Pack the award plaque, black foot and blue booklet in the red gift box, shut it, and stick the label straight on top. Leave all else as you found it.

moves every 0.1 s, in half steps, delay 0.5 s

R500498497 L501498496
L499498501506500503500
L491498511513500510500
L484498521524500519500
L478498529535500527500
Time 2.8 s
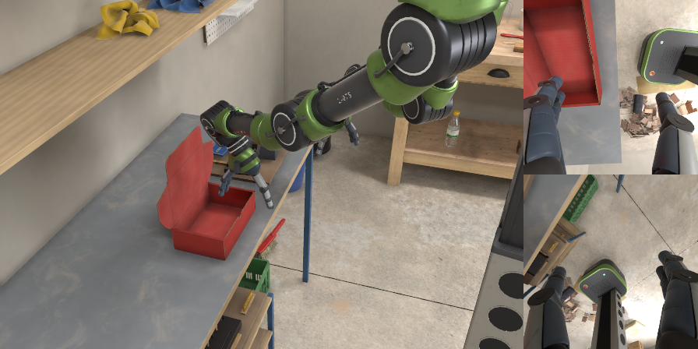C534 R557726630500600500587500550126t500425646i512574647m488574647e604653559 L484714543500600500587500451126t500575645i512426647m488426647e519627487

L477498534542500532500
L477498534545500535500
L478498532540500530500
L480498528533500526500
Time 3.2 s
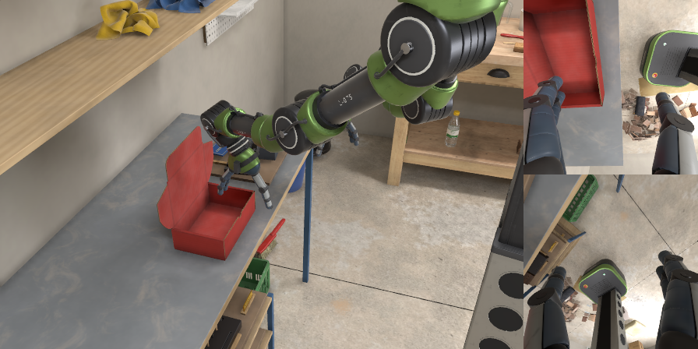C534 R557727630500600500587500550126t500425646i512574647m488574647e604653559 L483714545495600506587507451126t500575645i512426647m488426647e520631485

L484498521524500516500
L491498511514500509500
hold
hold
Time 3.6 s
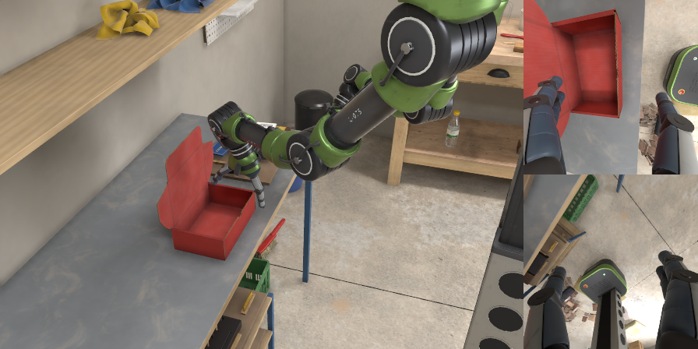C534 R557726630500600500587500550126t500425646i512574647m488574647e604653559 L479714551480594526584530455126t500575645i512426647m488426647e526639478

hold
hold
hold
hold
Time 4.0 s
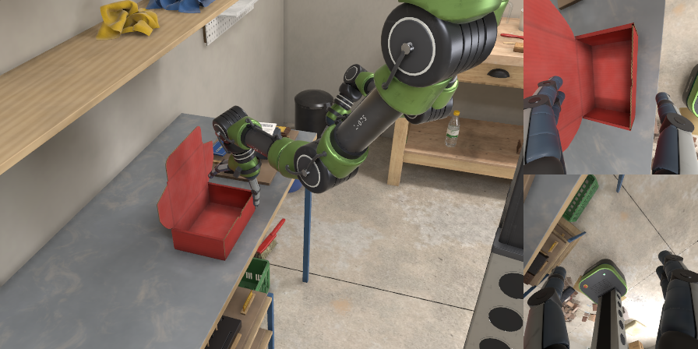C534 R557726630500600500587500550126t500425646i512574647m488574647e604653559 L476714555471588537581543460126t500575645i512426647m488426647e530643473

L503498494
hold
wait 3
B502497499
B505493497
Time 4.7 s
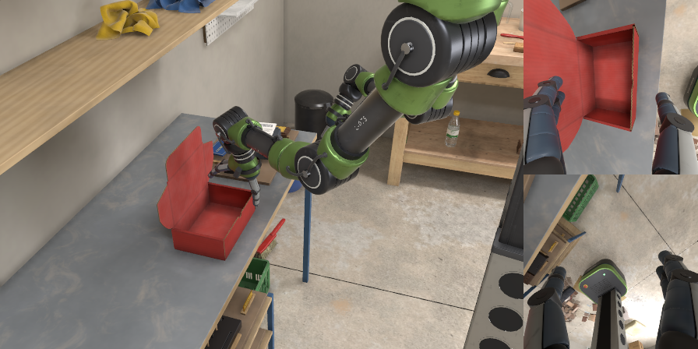C534 R557726630500600500587500550126t500425646i512574647m488574647e604653559 L476714555471588538581544460126t500575645i512426647m488426647e530644472

B509487495
L500500503 B512482493
B515478492
B518474490
B521469488
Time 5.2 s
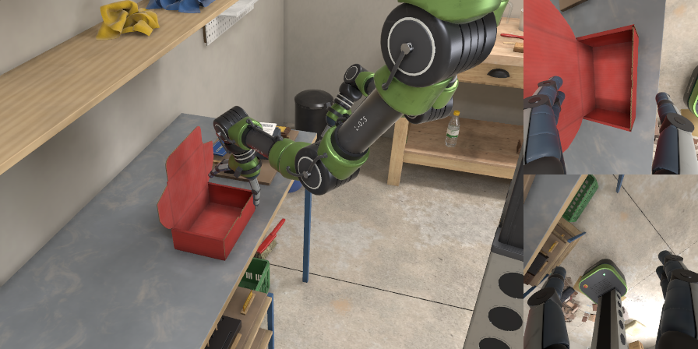C534 R558726630500600500587500549126t500425646i512574647m488574647e604653559 L476714555471588538581544460126t500575645i512426647m488426647e530644473

B523464486
B526460485
B528457484
B530454482
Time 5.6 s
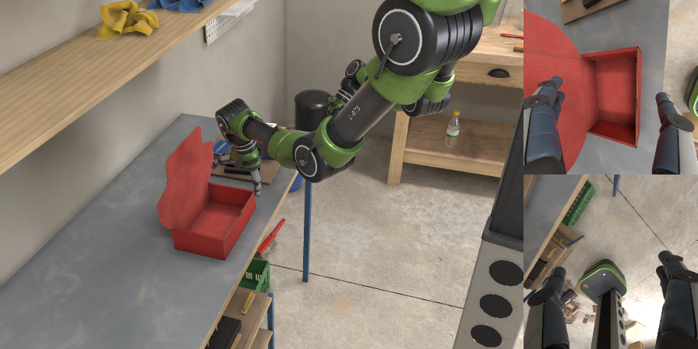C534 R560726642500600500588500547126t500425646i512574647m488574647e605653569 L477714569472588539580544458126t500575645i512426647m488426647e529644483

B532450481
B535448480
B536446479
B537443478
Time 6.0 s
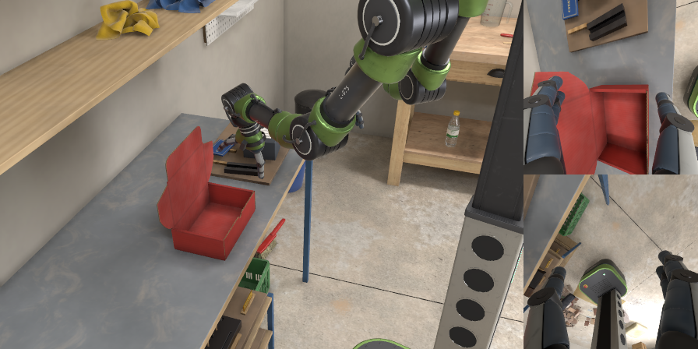C534 R567726663500600500590500544126t500425646i512574647m488574647e607653587 L480714594474588540578544455126t500575645i512426647m488426647e529644505

B538441478
B539440477
B539440477
B540440477
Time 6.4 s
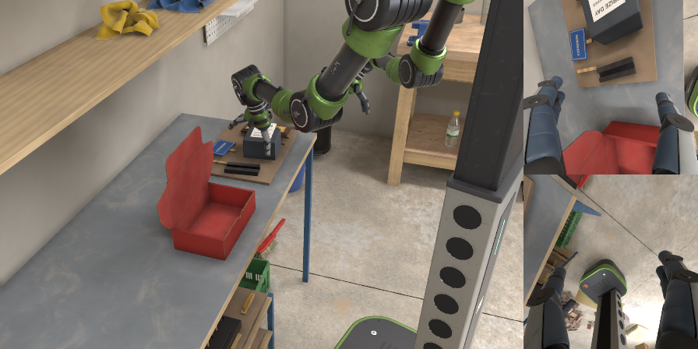C534 R578726696500600500593500537126t500425646i512574647m488574647e615653620 L488714633477588542574544450126t500575645i512426647m488426647e530644544

B540440477
B539440476
B538440477
B538442478
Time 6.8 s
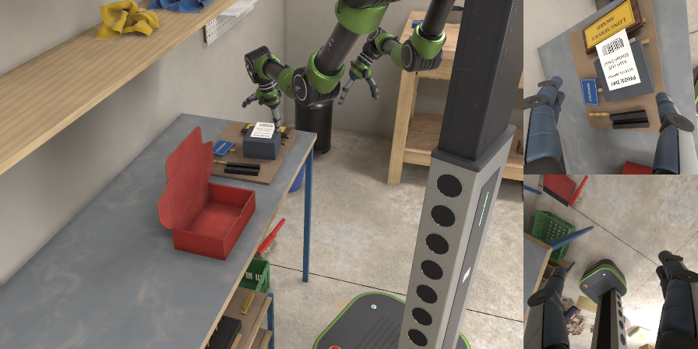C534 R591726725500600500595500532126t500425646i512574647m488574647e621653642 L496714667479588543571544445126t500575645i512426647m488426647e533644571

B537444479
B535446479
B534448480
B532451481
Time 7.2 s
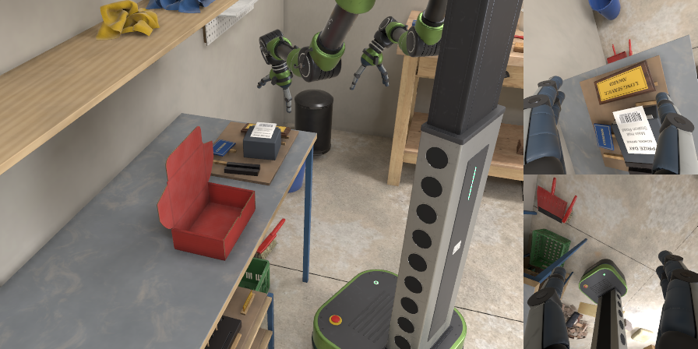C534 R607727757500600500597500525126t500425646i512574647m488574647e632653673 L509714706482588544567544440126t500575645i512426647m488426647e538644608

B530454482
B528458484
B526462485
B523466487
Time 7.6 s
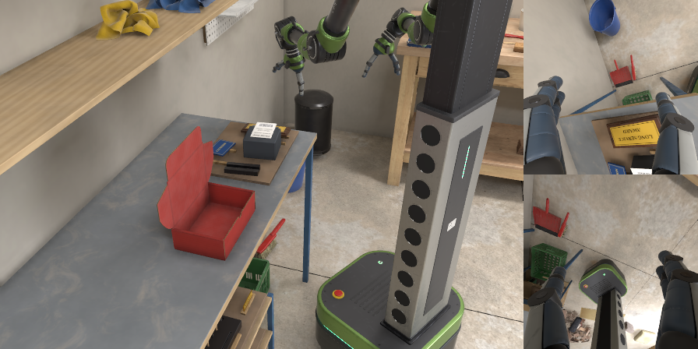C534 R625727786500600500598500518126t500425646i512574647m488574647e644653700 L523714742485588545563544436126t500575645i512426647m488426647e546644642

B520470489
B517474490
B514479491
B511484494
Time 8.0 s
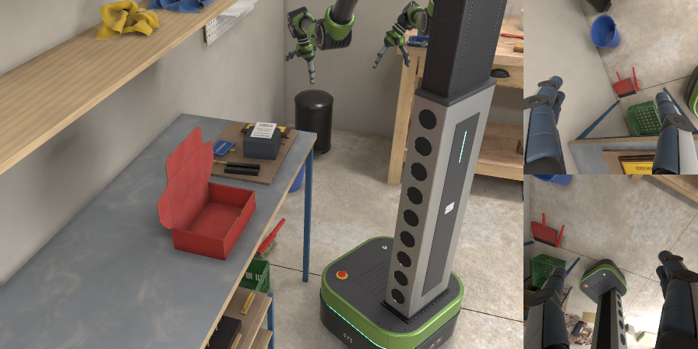C534 R640727808500600500599500513126t500425646i512574647m488574647e655653722 L537714769488588546559544432126t500575645i512426647m488426647e554644669

B508489496
B504493498
hold
hold
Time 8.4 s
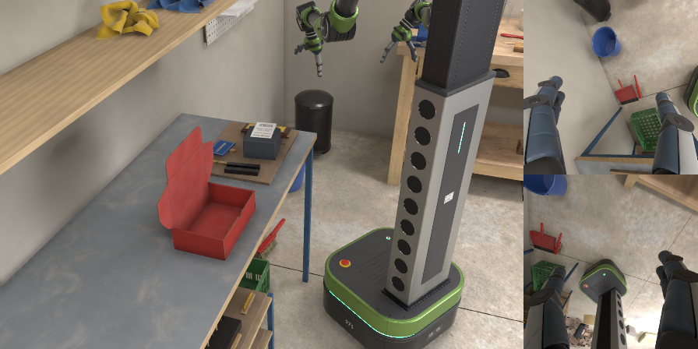C534 R652727823500600500600500509126t500425646i512574647m488574647e664653739 L547714788489588546557544430126t500575645i512426647m488426647e562644690

hold
hold
hold
hold
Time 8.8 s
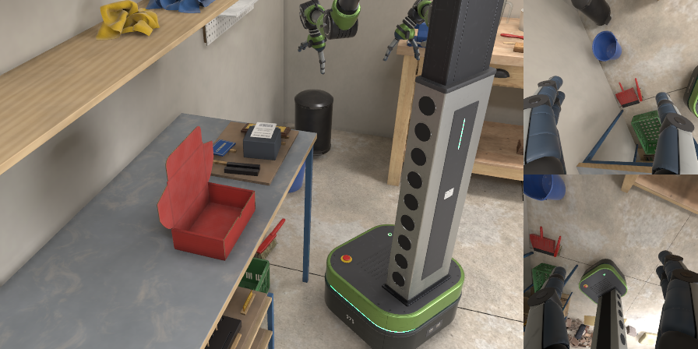C534 R654727827500600500600500509126t500425646i512574647m488574647e666653742 L549714793490588546556544430126t500575645i512426647m488426647e563644694

R500498497
R499496496e500510500 L499496496e500510500
Re499522499 Le500522500
Re500534497 Le499534499
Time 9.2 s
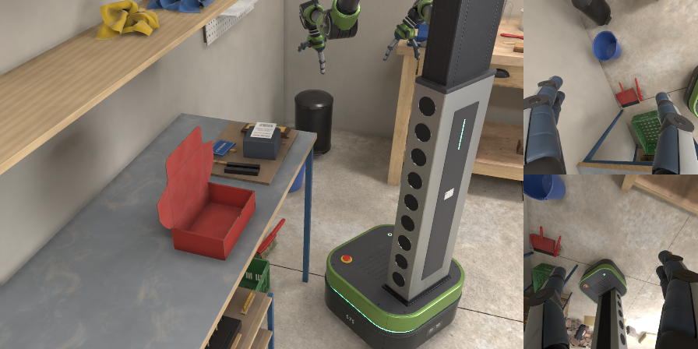C534 R654726826500600500600500509126t500425646i512574647m488574647e666653743 L549714792490588547556544430126t500575645i512426647m488426647e563644695

Re500540497 L500496497e500540500
R500496497e500546497 Le500544500
Re499548499 Le499548501
R500498497e500550500 L500498497e499548501
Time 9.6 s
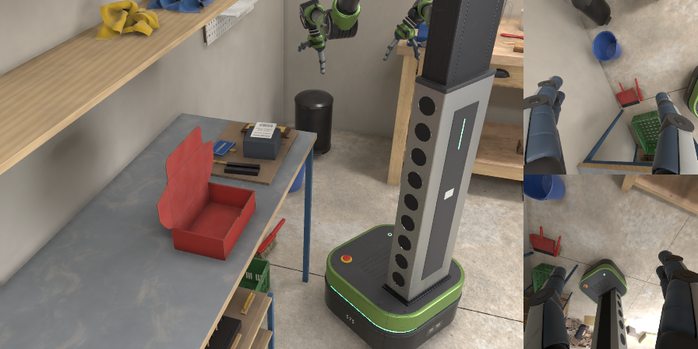C534 R654726826500600500600500509126t500425646i512574647m488574647e666655742 L549714792490588547556544430126t500575645i512426647m488426647e563645694

Re499548501 Le500546503
Re500542503 Le499540504
R500498497e500534503 L500500497e499532504
Re500526503 L499500499e499524504
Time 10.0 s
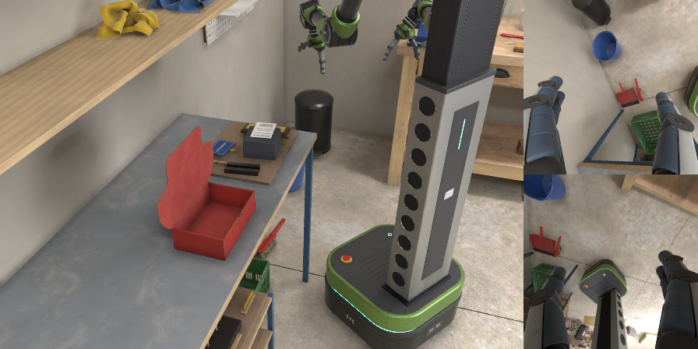C534 R654726826500600500600500509126t500425646i512574647m488574647e666660742 L549714792490588547556544430126t500575645i512426647m488426647e564651694

hold
hold
hold
hold
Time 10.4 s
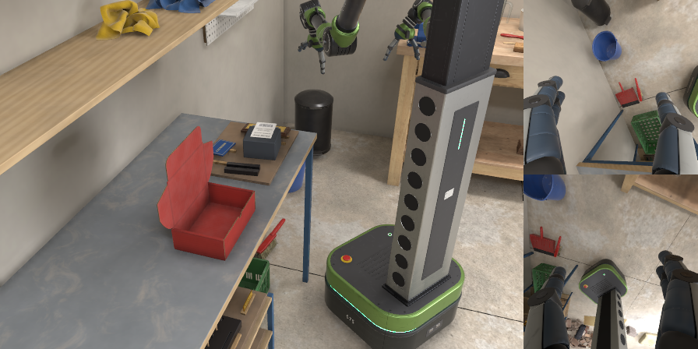C534 R654726826500600500600500509126t500425646i512574647m488574647e666668741 L549714792490588547556544430126t500575645i512426647m488426647e564659694

L476504478503504506500t500494500i500506500m500506500
L451510458505508511500t500488500i500512500m500512500
L422516434507516519500t500488500i500512500m500512500
L404520418504522524500t500489500i500511500m500511500
L393522409500528528500t500497500i500502500m500502500
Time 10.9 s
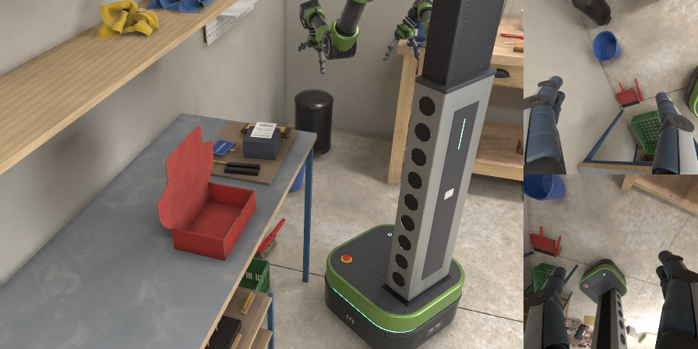C534 R654726826500600500600500509126t500425646i512574647m488574647e666671741 L549714792490588547556544430126t500575645i512426647m488426647e564662694

L388524408495532530500t500485501i500511501m500511501
L389524405490534530500t500496500i500504500m500504500
L391526402483536528500t500497499
L397526396475538526500t500494500i500505500m500505500
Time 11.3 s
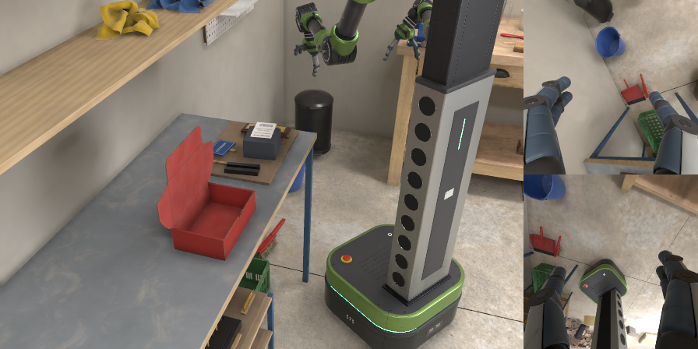C534 R654726826500600500600500509126t500425646i512574647m488574647e666671741 L540715786487586550549549428109t500563646i512438647m488438647e563665689

L403528391468540525500t500480499i500515500m500515500
L410528384464542521500t500502500i500499500m500499500
L419530378460542516500i500495499m500495499
L426532374455540511500
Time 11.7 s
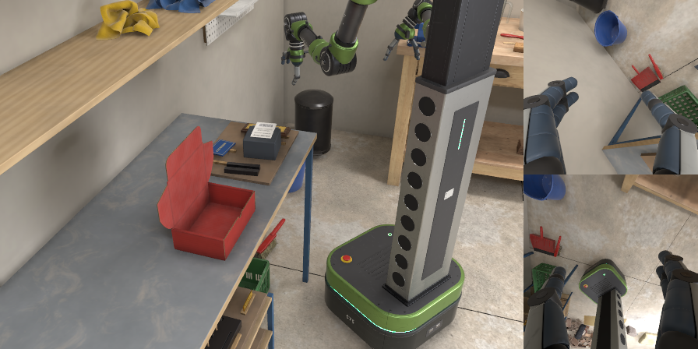C534 R654726826500600500600500509126t500425646i512574647m488574647e666671741 L522720771482585550526553420091t500554646i512446647m488446647e561670678

L434534372450538506500
L443534369446534499500
L453534368446532493500
L463534369446528488500
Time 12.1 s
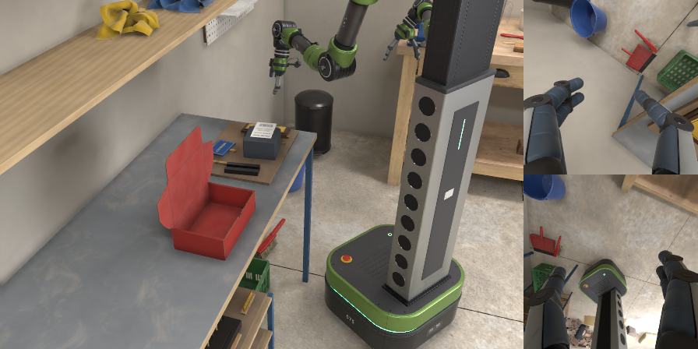C534 R654726826500600500600500509126t500425646i512574647m488574647e666671741 L506724752482590540500540409078t500547646i512452648m488452648e559672672

L471534372449524485500
L481528391458516485500
L487522415468510487500
L494512448480506491500
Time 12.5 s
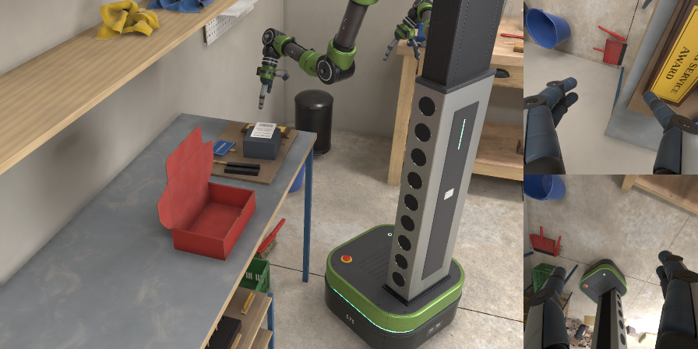C534 R654726826500600500600500509126t500425646i512574647m488574647e666671741 L495730731486597517478514403094t500556646i512445646m488445646e558672668

hold
hold
hold
hold
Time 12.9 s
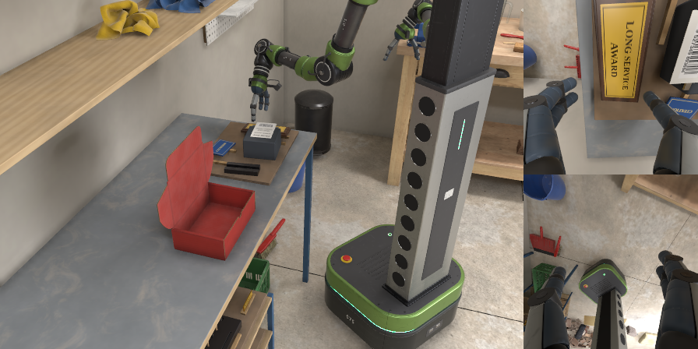C534 R654726826500600500600500509126t500425646i512574647m488574647e666671741 L491736710495600492466491407094t500556646i512445646m488445646e556673666

hold
hold
L500500500
hold
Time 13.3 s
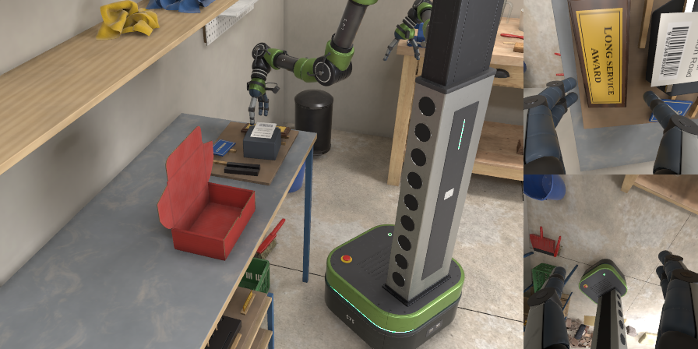C534 R654726826500600500600500509126t500425646i512574647m488574647e666671741 L490737706498599486464486408094t500556646i512445646m488445646e555673666

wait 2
L504524496t500504500i500496500m500496500
L509548494501502501500t500506500i500494500m500494500
L511558495
L510554496
L506546497
L503540497
L500528497
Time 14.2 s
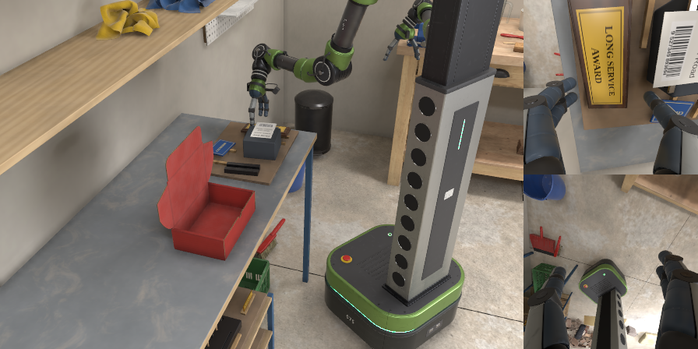C534 R654726826500600500600500509126t500425646i512574647m488574647e666671741 L490739706498599486463486408097t500558646i512443646m488443646e555672666

hold
hold
hold
Li500503501m500502501
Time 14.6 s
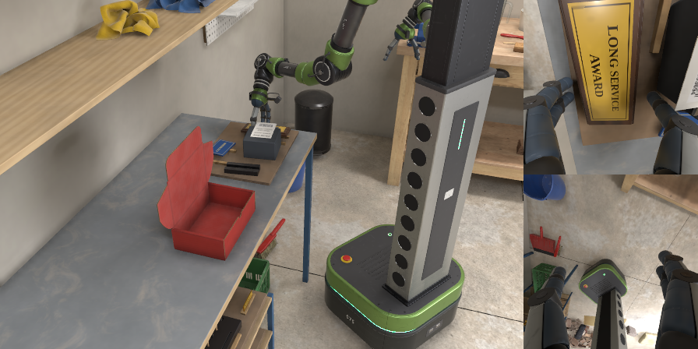C534 R654726826500600500600500509126t500425646i512574647m488574647e666671741 L492748705497599486463486408105t500562646i512439646m488439646e555672666

Li500504502
Lm500503501
L500504497i500505502
Li500506501m500504501
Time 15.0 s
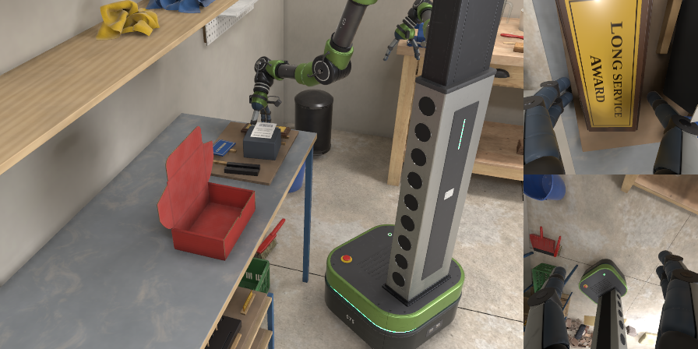C534 R654726826500600500600500509126t500425646i512574647m488574647e666671741 L492751706497599487463487408108t500562646i512436646m488437646e555672667

Li500506501
Li500506501
Li500506501
L500500494i500507501m500504501
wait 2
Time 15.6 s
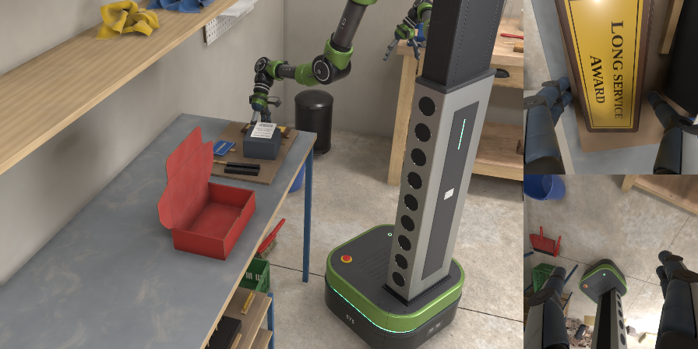C534 R654726826500600500600500509126t500425646i512574647m488574647e666671741 L492751706497599487463487408107t500562646i512437647m488438647e554672667

L500502494m500504500
L500504494i500507500
hold
L499504493i500507501
Li500507501
hold
Lm500504501
Li500508502
Lt500493500i500504501m500503501
L500504494t500489500i500503501m500502501
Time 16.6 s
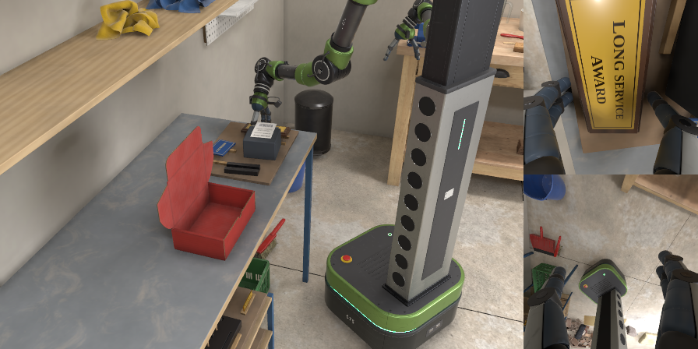C534 R654726826500600500600500509126t500425646i512574647m488574647e666671741 L492751706497599487463487408106t500562646i512438646m488439646e554672667

Lt500489500i500502501
Lt500489500
Lt500501500i500504501m500504501
Lt500496500i500510502m500510502
Lt500488500i500517502m500516502
Lt500481499i500521502m500521502
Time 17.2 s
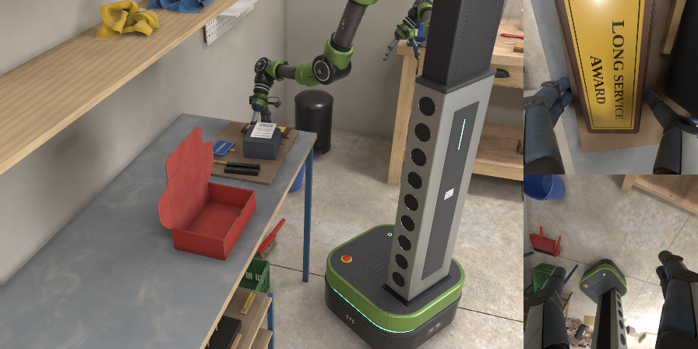C534 R654726826500600500600500509126t500425646i512574647m488574647e666671741 L492751706497599487463487408099t500554646i512437646m488438646e554672667

L499504493
Lt500484496i500526499m500525499
Lt500485496i500527499m500526499
hold
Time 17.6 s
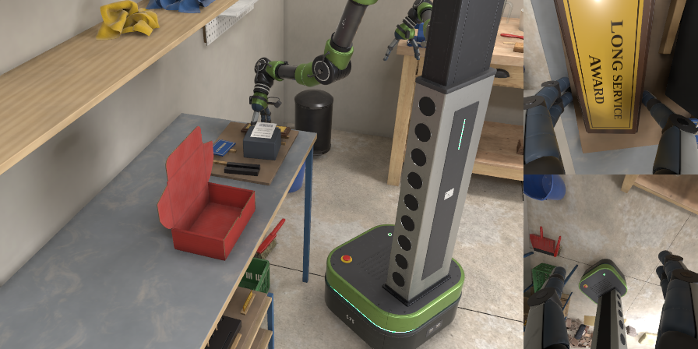C534 R654726826500600500600500509126t500425646i512574647m488574647e666671741 L492751706497599488463488408094t500549646i512438646m488439646e554672667

hold
Lt500495499i500522500m500521500
Lt500507502i500514500m500513500
Lt500515503i500508500m500507500
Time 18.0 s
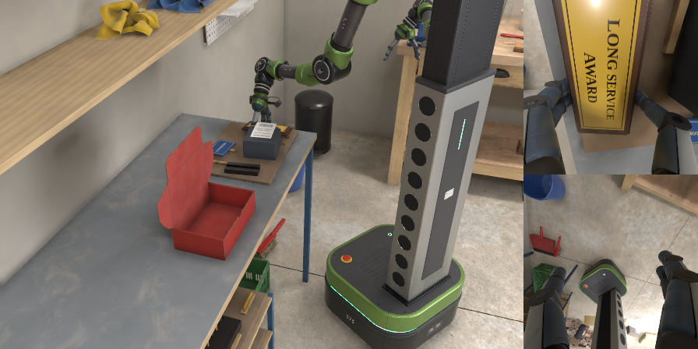C534 R654726826500600500600500508126t500425646i512574647m488574647e666671741 L492752707497599488462488408077t500537645i512442646m488444646e554672667

Lt500518502i500503500m500503500
Lt500515502
Lt500505501i500505501m500504501
L500502494t500494500i500504501m500504501
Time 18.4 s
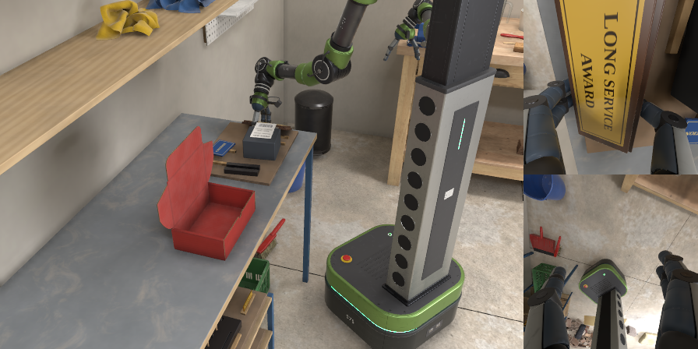C534 R654727827500600500600500508126t500425646i512574647m488574647e666671741 L492752707497599488462488408062t500526642i512447646m488448646e554672668

L501502499t500491499i500502501m500502501
L504502501t500494499i500501501m500501501
L503500503t500498499i500499500m500499500
L506500503496500499500t500501499i500498500m500498500
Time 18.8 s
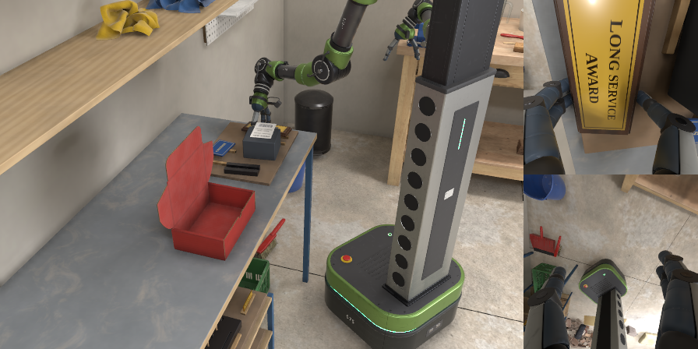C534 R654726826500600500600500509126t500425646i512574647m488574647e666671741 L492752706497599487463487408084t500544645i512442645m488443645e554672667

Lt500519500i500490500m500490500
L507498502496498496500t500524500i500489501m500489501
L508498500494496494500i500490500m500489501
L510498499494496491500t500506500i500499500m500492500
